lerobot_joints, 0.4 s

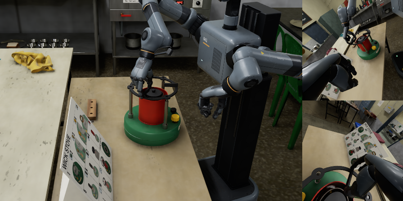R joints 115 42 -94 109 91 -55 62, 511 108 246, -15 -7 -99, 83 54 -17, 36, tips 17 12 124, 27 83 125, 6 45 63, -14 43 56. L joints 108 128 -93 110 137 -82 -54, 402 452 315, 1 0 -100, -51 86 -1, 10, tips 16 -34 124, 25 -60 125, 6 -59 125, -13 -40 66. Torso joints 576. Camera 1021 1336 976, -35 -79 -51, -92 38 4
{"right_j1.pos": 115.3, "right_j2.pos": 42.3, "right_j3.pos": -94.3, "right_j4.pos": 109.5, "right_j5.pos": 91.3, "right_j6.pos": -54.9, "right_j7.pos": 61.8, "right_grip.pos": 37, "right_thumb_x.pos": 16.9, "right_thumb_y.pos": 12.0, "right_thumb_z.pos": 123.8, "right_index_x.pos": 26.9, "right_index_y.pos": 83.1, "right_index_z.pos": 124.9, "right_middle_x.pos": 5.6, "right_middle_y.pos": 44.9, "right_middle_z.pos": 63.2, "right_ring_x.pos": -13.5, "right_ring_y.pos": 42.6, "right_ring_z.pos": 55.9, "left_j1.pos": 108.1, "left_j2.pos": 128.0, "left_j3.pos": -93.2, "left_j4.pos": 109.8, "left_j5.pos": 136.6, "left_j6.pos": -82.0, "left_j7.pos": -53.9, "left_grip.pos": 10, "left_thumb_x.pos": 16.3, "left_thumb_y.pos": -33.6, "left_thumb_z.pos": 123.8, "left_index_x.pos": 24.7, "left_index_y.pos": -59.9, "left_index_z.pos": 124.7, "left_middle_x.pos": 5.6, "left_middle_y.pos": -59.5, "left_middle_z.pos": 124.8, "left_ring_x.pos": -13.1, "left_ring_y.pos": -40.4, "left_ring_z.pos": 66.3, "t1.pos": 575.7}

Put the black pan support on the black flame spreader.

{"right_j1.pos": 114.3, "right_j2.pos": 41.7, "right_j3.pos": -95.0, "right_j4.pos": 109.6, "right_j5.pos": 90.0, "right_j6.pos": -54.4, "right_j7.pos": 62.5, "right_grip.pos": 21, "right_thumb_x.pos": 21.6, "right_thumb_y.pos": 42.9, "right_thumb_z.pos": 116.9, "right_index_x.pos": 23.9, "right_index_y.pos": 52.2, "right_index_z.pos": 118.0, "right_middle_x.pos": 5.6, "right_middle_y.pos": 45.0, "right_middle_z.pos": 63.2, "right_ring_x.pos": -13.4, "right_ring_y.pos": 42.6, "right_ring_z.pos": 55.8, "left_j1.pos": 108.2, "left_j2.pos": 128.1, "left_j3.pos": -93.2, "left_j4.pos": 109.9, "left_j5.pos": 136.6, "left_j6.pos": -82.0, "left_j7.pos": -53.9, "left_grip.pos": 10, "left_thumb_x.pos": 16.4, "left_thumb_y.pos": -33.5, "left_thumb_z.pos": 123.8, "left_index_x.pos": 24.3, "left_index_y.pos": -59.7, "left_index_z.pos": 124.7, "left_middle_x.pos": 5.6, "left_middle_y.pos": -59.0, "left_middle_z.pos": 124.4, "left_ring_x.pos": -13.3, "left_ring_y.pos": -40.3, "left_ring_z.pos": 66.4, "t1.pos": 575.9}
